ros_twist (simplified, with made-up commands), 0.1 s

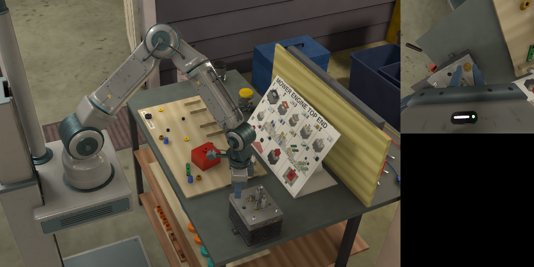R 486 -222 838, 0 -1 -100, 41 91 -1, 24. Base. Camera -26 -1170 1926, 29 73 -62, 93 -38 0

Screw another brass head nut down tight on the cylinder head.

twist: {linear: {x: 0.002, y: -0.001, z: 0.041}, angular: {x: 0.00, y: 0.00, z: 0.00}}
gripper: {position: 0.024}
cmd_vel: {linear: {x: 0.000, y: 0.000}, angular: {z: 0.00}}
